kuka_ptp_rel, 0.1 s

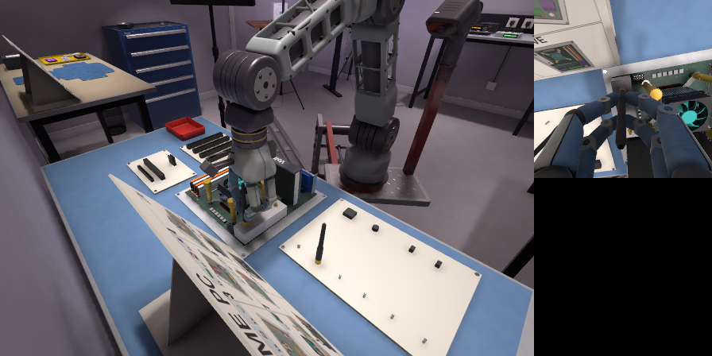R joints 37 21 90 0 68 101, 763 -338 77, 1 -1 -100, -75 -66 0, 6, tips 18 -11 147, 18 10 147, -18 5 146, -18 -5 145. Torso joints 191. Base. Camera 1157 -263 439, -81 -9 -59, -11 99 -1

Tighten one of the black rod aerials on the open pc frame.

PTP_REL {A1 -0.18, A2 0.19, A3 -0.27, A4 -0.17, A5 0.08, A6 4.73}
GRIP(0.0)
